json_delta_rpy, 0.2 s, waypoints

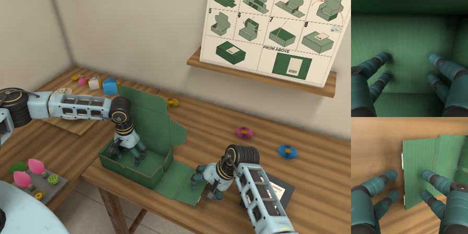R 480 -201 792, 1 44 -90, 2 90 44, 34, tips 19 -25 131, 19 25 131, -19 25 131, -19 -25 131. L 495 93 777, 0 -1 -100, 2 100 -1, 57, tips 19 35 131, 19 -38 132, -19 -39 132, -19 37 131. Base. Camera 24 -354 1509, 66 36 -66, 45 -89 -3

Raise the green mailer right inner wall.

{"right": {"position": {"x": 1.4, "y": 1.1, "z": -6.6}, "rotation": {"roll": -0.1, "pitch": 0.1, "yaw": 0.8}, "thumb": {"thumb_x": -0.7, "thumb_y": -0.2, "thumb_z": 0.1}, "index": {"index_x": 0.0, "index_y": 0.4, "index_z": 0.1}, "middle": {"middle_x": 0.0, "middle_y": 0.7, "middle_z": 0.2}, "ring": {"ring_x": 0.0, "ring_y": -0.4, "ring_z": 0.1}}, "left": {"position": {"x": 0.4, "y": -2.0, "z": -13.0}, "rotation": {"roll": 0.4, "pitch": 0.0, "yaw": -0.3}, "grip": 0.54, "thumb": {"thumb_x": 0.0, "thumb_y": 0.8, "thumb_z": 0.9}, "index": {"index_x": 0.0, "index_y": -3.0, "index_z": 0.0}, "middle": {"middle_x": 0.0, "middle_y": -3.7, "middle_z": -0.1}, "ring": {"ring_x": 0.0, "ring_y": -2.2, "ring_z": -0.1}}, "base": {"forward": -0.1, "left": -0.6, "turn_left": 0.0}}
